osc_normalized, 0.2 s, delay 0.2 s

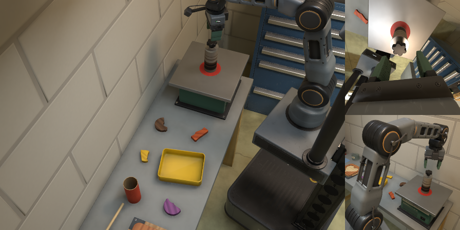R 485 61 353, 0 -1 -100, 75 -66 1, 62. Camera -132 1011 1287, 41 -45 -79, -77 -64 -4

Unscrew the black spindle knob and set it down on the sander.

[0.000, 0.000, 0.000, 0.000, 0.000, 0.000, -0.32]
